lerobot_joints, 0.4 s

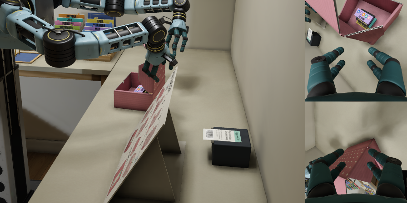R joints 71 40 -67 80 -80 72 -15, 570 -107 183, 8 58 -81, -63 -60 -50, 55, tips 19 -36 131, 19 36 131, -19 36 131, -19 -36 131. L joints 74 25 -53 42 94 -95 -51, 611 175 184, -8 -58 -81, -44 75 -50, 55, tips 18 36 131, 19 -36 131, -19 -36 131, -19 36 131. Torso joints 706. Base. Camera 658 -1532 655, -7 92 -39, 100 9 3
{"right_j1.pos": 71.0, "right_j2.pos": 40.1, "right_j3.pos": -67.1, "right_j4.pos": 80.2, "right_j5.pos": -79.9, "right_j6.pos": 72.2, "right_j7.pos": -15.4, "right_grip.pos": 50, "right_thumb_x.pos": 18.8, "right_thumb_y.pos": -35.8, "right_thumb_z.pos": 131.3, "right_index_x.pos": 18.6, "right_index_y.pos": 35.8, "right_index_z.pos": 130.8, "right_middle_x.pos": -18.6, "right_middle_y.pos": 36.0, "right_middle_z.pos": 131.2, "right_ring_x.pos": -18.6, "right_ring_y.pos": -35.5, "right_ring_z.pos": 131.0, "left_j1.pos": 73.7, "left_j2.pos": 25.3, "left_j3.pos": -53.3, "left_j4.pos": 42.2, "left_j5.pos": 94.2, "left_j6.pos": -94.7, "left_j7.pos": -51.3, "left_grip.pos": 49, "left_thumb_x.pos": 18.4, "left_thumb_y.pos": 35.8, "left_thumb_z.pos": 131.1, "left_index_x.pos": 18.6, "left_index_y.pos": -35.7, "left_index_z.pos": 130.9, "left_middle_x.pos": -18.6, "left_middle_y.pos": -35.8, "left_middle_z.pos": 131.0, "left_ring_x.pos": -18.6, "left_ring_y.pos": 36.2, "left_ring_z.pos": 131.2, "t1.pos": 706.4, "forward.pos": 0.0, "left.pos": 0.0, "turn_left.pos": 0.0}

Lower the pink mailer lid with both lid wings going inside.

{"right_j1.pos": 70.9, "right_j2.pos": 40.1, "right_j3.pos": -67.6, "right_j4.pos": 83.1, "right_j5.pos": -80.8, "right_j6.pos": 71.2, "right_j7.pos": -12.6, "right_grip.pos": 50, "right_thumb_x.pos": 18.8, "right_thumb_y.pos": -36.4, "right_thumb_z.pos": 130.9, "right_index_x.pos": 18.6, "right_index_y.pos": 36.3, "right_index_z.pos": 130.7, "right_middle_x.pos": -18.6, "right_middle_y.pos": 36.3, "right_middle_z.pos": 131.0, "right_ring_x.pos": -18.6, "right_ring_y.pos": -35.4, "right_ring_z.pos": 131.0, "left_j1.pos": 71.1, "left_j2.pos": 28.1, "left_j3.pos": -52.7, "left_j4.pos": 50.2, "left_j5.pos": 94.8, "left_j6.pos": -93.8, "left_j7.pos": -47.0, "left_grip.pos": 50, "left_thumb_x.pos": 18.4, "left_thumb_y.pos": 35.5, "left_thumb_z.pos": 131.0, "left_index_x.pos": 18.6, "left_index_y.pos": -35.7, "left_index_z.pos": 130.9, "left_middle_x.pos": -18.6, "left_middle_y.pos": -36.1, "left_middle_z.pos": 131.4, "left_ring_x.pos": -18.6, "left_ring_y.pos": 36.7, "left_ring_z.pos": 130.8, "t1.pos": 706.4, "forward.pos": 0.1, "left.pos": 0.0, "turn_left.pos": 0.0}
